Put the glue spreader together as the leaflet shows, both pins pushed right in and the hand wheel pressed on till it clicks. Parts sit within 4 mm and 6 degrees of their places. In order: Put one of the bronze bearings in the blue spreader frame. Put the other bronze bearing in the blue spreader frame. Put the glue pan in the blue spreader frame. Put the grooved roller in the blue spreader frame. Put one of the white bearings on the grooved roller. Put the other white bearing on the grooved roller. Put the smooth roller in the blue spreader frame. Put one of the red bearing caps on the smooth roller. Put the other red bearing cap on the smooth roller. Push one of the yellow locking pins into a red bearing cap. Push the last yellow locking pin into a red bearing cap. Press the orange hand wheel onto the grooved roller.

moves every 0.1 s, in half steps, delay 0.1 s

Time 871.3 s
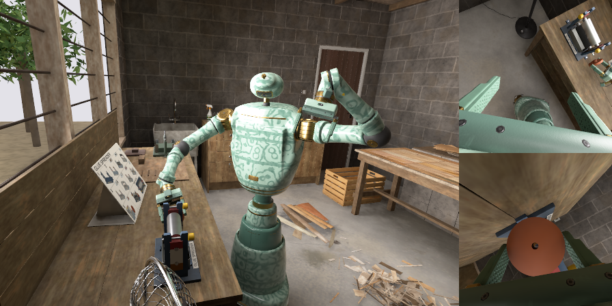C516 R447638484534540415593472523083e437596599 L574546477467591474415483551110e644545493

hold
R499500502
hold
hold
hold
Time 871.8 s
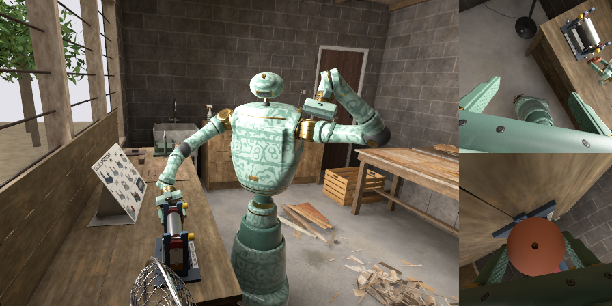C516 R447639483533540415593472523083e437597598 L574546477467591474415483551110e644545493

hold
R500498503
hold
R502498501
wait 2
R497490490500498503500
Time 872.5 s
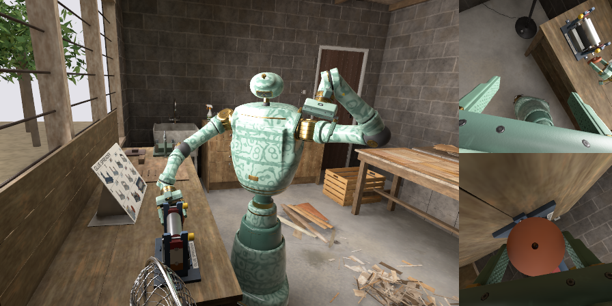C516 R447639483533540415593472523083e437597599 L574546477467591474415483551110e644546493

R495484481503498505500
R497486475
R502494478
R503498487
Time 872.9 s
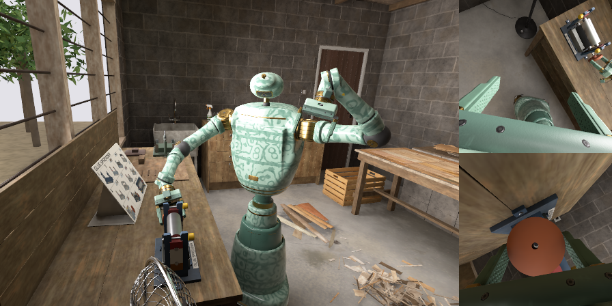C516 R447637479533542416593473523083e437594595 L574546477467591474415483551110e644545493

R502496491
hold
R501498496
R502498494
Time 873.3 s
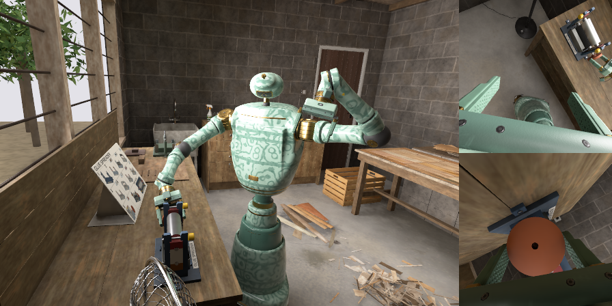C516 R447637477533542416594473523083e438594592 L574546477467591474415483551110e644545493

R502498491
hold
hold
hold
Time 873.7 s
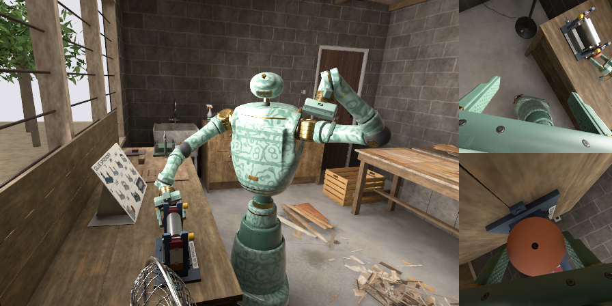C516 R447637476533542416593473523083e439595591 L574546477467591474415483551110e644545493

R502498494
R504496488
R505496484
R505496484
R505496481
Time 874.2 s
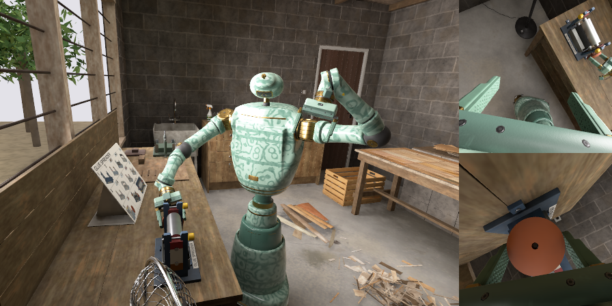C516 R448637474533543416593473523083e440594589 L573546477467591474415483551110e644546493

R506496477
R507496475
R508496473
R508496473
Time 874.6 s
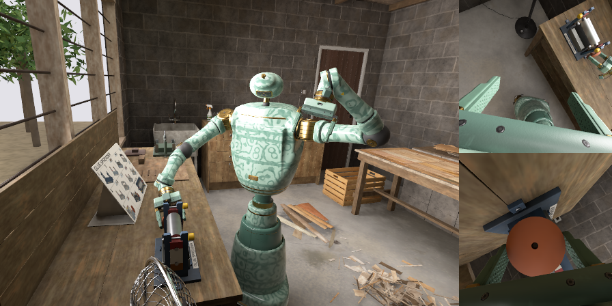C516 R448637473533543416593473523083e442594587 L573546478467591474415484551110e644545493

R507496478
hold
hold
R504496488
R504496495
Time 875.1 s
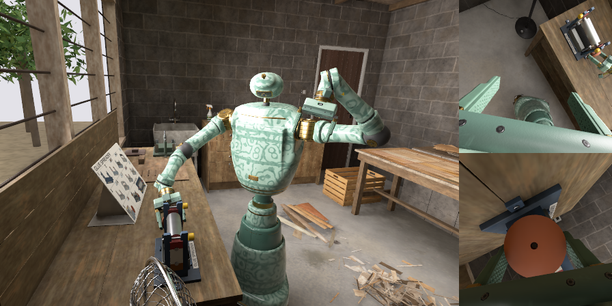C516 R448637472533543416593473523082e442594586 L573546478467591474415484551110e644546493

R503498500
R502498504
R501498506
R499498507
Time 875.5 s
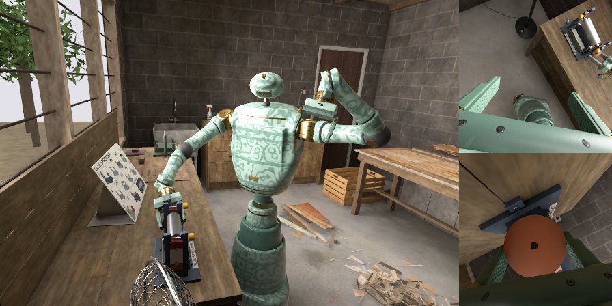C516 R448637472533543416594473523082e441594587 L574546477467591474415483550110e645545493

hold
hold
hold
R500498503500500500522
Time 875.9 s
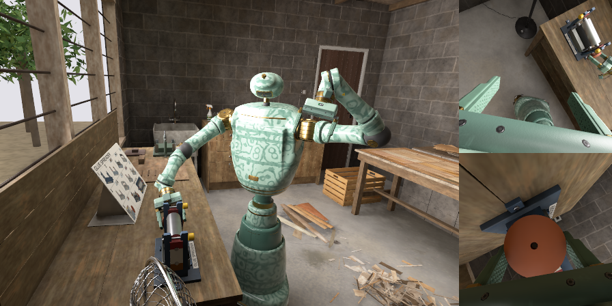C516 R448637472533543416593473523082e441594587 L574546477467591474415483550110e645546493

hold
hold
hold
hold
